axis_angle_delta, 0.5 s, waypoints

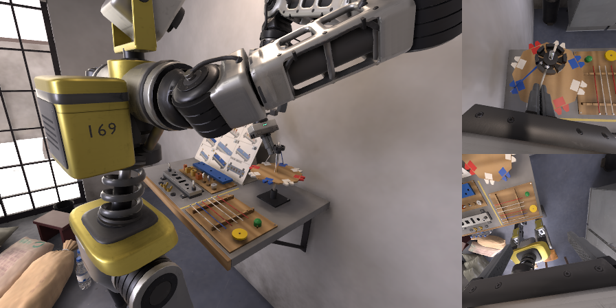R 258 -179 395, -17 3 -98, -16 -99 0, 110. L 540 -43 178, -3 -53 -85, -93 33 -17, 2. Base. Camera -196 -496 454, 70 64 -32, 68 -73 3

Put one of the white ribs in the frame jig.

left position: -0.1 -0.2 -0.3; rotation: -0.85 0.53 0.00 1.8; gripper: 0.0
base: 0.0 0.0 0.0
